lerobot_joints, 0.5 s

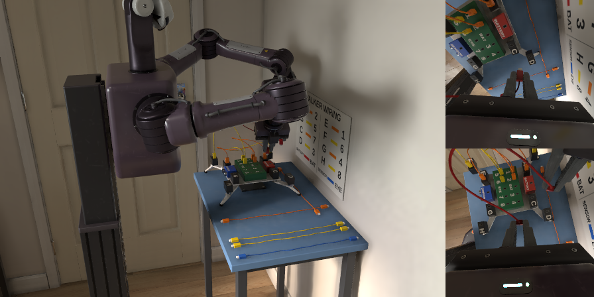R joints 102 14 -103 95 -49 10 94, 469 133 211, 6 49 -87, 99 -12 0, 12. L joints 113 36 -119 82 -74 31 18, 545 201 216, -8 -17 -98, 88 -47 0, 12. Torso joints 749. Base. Camera -1 -1181 789, 21 90 -38, 97 -23 -2
{"right_j1.pos": 102.0, "right_j2.pos": 13.8, "right_j3.pos": -102.6, "right_j4.pos": 95.1, "right_j5.pos": -49.0, "right_j6.pos": 10.3, "right_j7.pos": 93.7, "right_grip.pos": 11, "left_j1.pos": 113.4, "left_j2.pos": 35.7, "left_j3.pos": -118.6, "left_j4.pos": 82.4, "left_j5.pos": -74.2, "left_j6.pos": 30.5, "left_j7.pos": 18.0, "left_grip.pos": 11, "t1.pos": 748.9, "forward.pos": 0.0, "left.pos": 0.0, "turn_left.pos": 0.0}

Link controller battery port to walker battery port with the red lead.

{"right_j1.pos": 99.0, "right_j2.pos": -5.3, "right_j3.pos": -103.8, "right_j4.pos": 73.8, "right_j5.pos": -45.9, "right_j6.pos": 14.4, "right_j7.pos": 90.2, "right_grip.pos": 0, "left_j1.pos": 108.1, "left_j2.pos": 50.1, "left_j3.pos": -116.0, "left_j4.pos": 81.4, "left_j5.pos": -70.6, "left_j6.pos": 34.9, "left_j7.pos": 22.5, "left_grip.pos": 0, "t1.pos": 748.0, "forward.pos": 0.0, "left.pos": 0.0, "turn_left.pos": 0.0}
